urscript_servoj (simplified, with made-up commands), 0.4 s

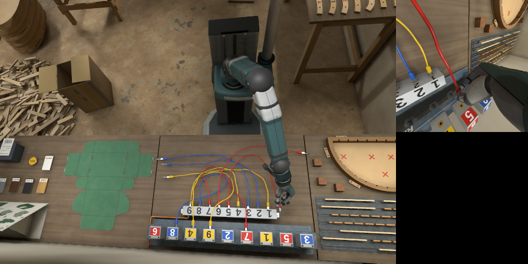R joints -19 41 97 3 -97, 690 185 167, 73 -38 -57, 3 85 -53, 0, tips 12 37 124, 16 59 126, 7 45 63. Torso joints 700. Base. Camera 811 -19 1388, -37 -14 -92, -2 99 -14
servoj([-0.3382, 0.7186, 1.6888, 0.0510, -1.6898])
rq_move(254)
set_thumb([0.012, 0.037, 0.124])
set_index([0.016, 0.059, 0.126])
set_middle([0.007, 0.045, 0.063])
set_torso([0.700])
set_base([0.000, 0.000, 0.0000])

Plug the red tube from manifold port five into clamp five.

servoj([-0.3359, 0.8587, 1.4605, 0.1419, -1.7040])
rq_move(255)
set_thumb([0.017, 0.058, 0.116])
set_index([0.020, 0.037, 0.117])
set_middle([0.007, 0.045, 0.062])
set_base([0.000, 0.000, -0.0002])
